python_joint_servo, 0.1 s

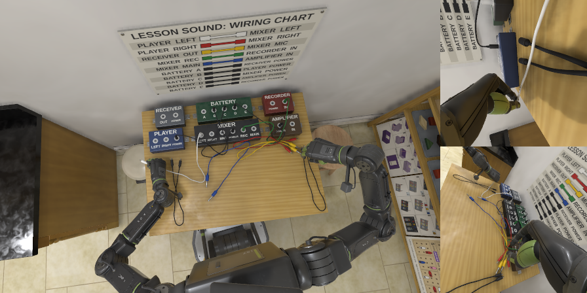R joints -1 63 32 121 97 -95 -23, 339 -361 1077, 0 2 -100, 66 75 2, 5, tips 15 32 124, 16 61 125, 7 44 74, -10 40 66, -22 39 60. L joints 29 45 -60 108 -15 -65 19, 519 265 853, 46 64 -61, -82 56 -3, 0, tips 15 -40 126, 18 -54 126, 6 -45 63, -10 -43 56, -22 -42 51. Torso joints 467. Base. Camera 283 -8 1965, 21 -5 -98, -26 -96 0
right.servo_j([-0.015, 1.096, 0.562, 2.105, 1.695, -1.657, -0.402])
right.gripper.move(0.005)
right.move_thumb(0.015, 0.032, 0.124)
right.move_index(0.016, 0.061, 0.125)
right.move_middle(0.007, 0.044, 0.074)
right.move_ring(-0.010, 0.040, 0.066)
right.move_little(-0.022, 0.039, 0.060)
left.servo_j([0.499, 0.789, -1.044, 1.885, -0.254, -1.135, 0.333])
left.gripper.move(0.000)
left.move_thumb(0.015, -0.040, 0.126)
left.move_index(0.018, -0.054, 0.126)
left.move_middle(0.006, -0.045, 0.063)
left.move_ring(-0.010, -0.043, 0.056)
left.move_little(-0.022, -0.042, 0.051)
torso.move(0.467)
base.move(0.000, 0.000, 0.000)

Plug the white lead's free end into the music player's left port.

right.servo_j([-0.015, 1.096, 0.560, 2.105, 1.694, -1.656, -0.403])
right.gripper.move(0.006)
right.move_thumb(0.016, 0.032, 0.124)
right.move_index(0.016, 0.062, 0.126)
right.move_little(-0.021, 0.039, 0.060)
left.servo_j([0.503, 0.793, -1.041, 1.894, -0.245, -1.142, 0.326])
left.move_thumb(0.016, -0.053, 0.122)
left.move_index(0.018, -0.041, 0.122)
left.move_middle(0.006, -0.045, 0.064)
left.move_ring(-0.010, -0.042, 0.057)
left.move_little(-0.021, -0.041, 0.052)
base.move(0.000, 0.000, -0.001)
